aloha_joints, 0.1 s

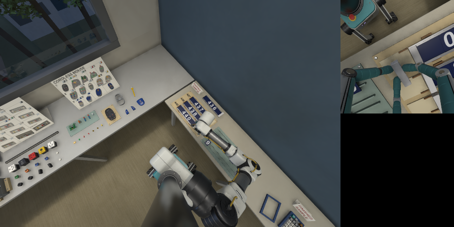R joints 52 19 -87 116 50 -98 72, 397 60 37, 5 -1 -100, 93 37 4, 19, tips 0 -15 199, 16 8 200, -13 7 199. Torso joints 453. Base. Camera 20 34 1145, 26 25 -93, 69 -72 0
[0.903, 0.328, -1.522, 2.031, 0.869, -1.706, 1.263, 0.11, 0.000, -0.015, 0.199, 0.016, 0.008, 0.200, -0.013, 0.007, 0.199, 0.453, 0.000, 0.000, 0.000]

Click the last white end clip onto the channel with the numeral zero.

[0.897, 0.273, -1.540, 1.994, 0.857, -1.702, 1.256, 0.09, 0.000, -0.014, 0.199, 0.012, 0.007, 0.199, -0.013, 0.008, 0.199, 0.453, 0.000, 0.000, 0.000]
